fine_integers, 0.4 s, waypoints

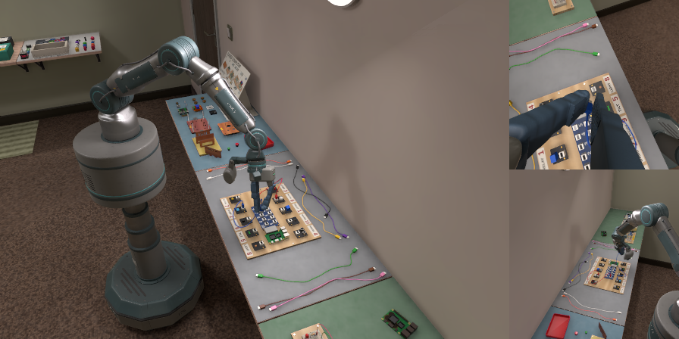R 192 -674 156, -28 -34 -90, -52 84 -16, 9. Base. Camera -499 -1428 1063, 54 60 -58, 73 -68 -3
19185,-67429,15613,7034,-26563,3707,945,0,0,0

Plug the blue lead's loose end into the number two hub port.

25024,-63087,16132,3502,-30696,2280,684,12,16,2
